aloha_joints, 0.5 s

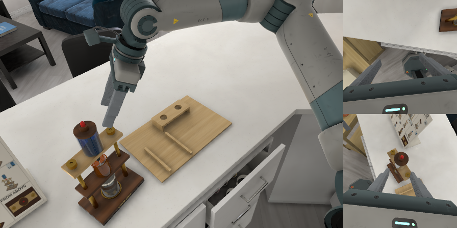R joints 122 45 -103 103 -72 67 11, 652 -171 379, 33 34 -88, 72 -70 0, 70. L joints 110 46 -97 103 105 -94 57, 589 260 276, 0 0 -100, 0 -100 0, 128. Torso joints 799. Base. Camera 230 130 829, 43 -58 -70, -84 -54 -7
[1.912, 0.798, -1.686, 1.798, 1.830, -1.643, 0.997, 1.00, 2.129, 0.785, -1.795, 1.792, -1.250, 1.174, 0.197, 0.55, 0.799, 0.000, 0.000, 0.000]

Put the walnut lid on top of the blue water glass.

[1.910, 0.797, -1.687, 1.795, 1.827, -1.642, 0.995, 1.00, 2.202, 0.992, -1.796, 1.966, -1.222, 1.242, 0.175, 0.55, 0.800, 0.000, 0.000, 0.000]
